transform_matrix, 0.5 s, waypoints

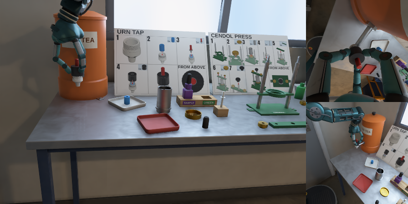R 584 19 146, 6 -20 -98, 27 -94 21, 34, tips 0 -27 152, 20 12 151, -21 12 151. Base. Camera -236 -262 334, 94 2 -34, 4 -100 5
matrix: 0.961 0.268 0.062 0.584 0.275 -0.940 -0.204 0.019 0.004 0.213 -0.977 0.146; gripper: 0.034; thumb: 0.000 -0.027 0.152; index: 0.020 0.012 0.151; middle: -0.021 0.012 0.151
base: 0.000 0.000 0.000

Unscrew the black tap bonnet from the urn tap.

matrix: 0.688 0.707 0.166 0.585 0.726 -0.671 -0.150 0.018 0.005 0.224 -0.975 0.147; gripper: 0.019; thumb: 0.000 -0.005 0.142; index: -0.004 -0.002 0.136; middle: 0.006 -0.004 0.135
